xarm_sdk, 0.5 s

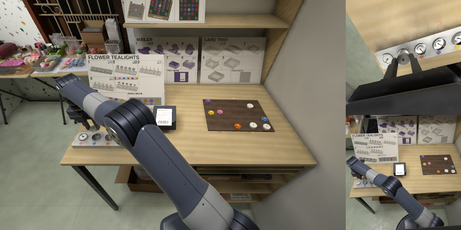R 518 456 92, 1 0 -100, -11 -99 0, 34. Base. Head -6 45. Camera 22 147 632, 70 -7 -71, -10 -99 0
arm.set_servo_cartesian([517.7, 456.3, 92.5, 179.9, -0.4, -6.1])
arm.set_gripper_position(263)
base.move(0.0, 0.0, 0.0)
head.move(-6.0, 45.1)

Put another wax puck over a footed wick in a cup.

arm.set_servo_cartesian([508.9, 460.0, 80.1, 179.9, -0.4, -6.1])
arm.set_gripper_position(246)
base.move(0.0, -0.1, 0.0)
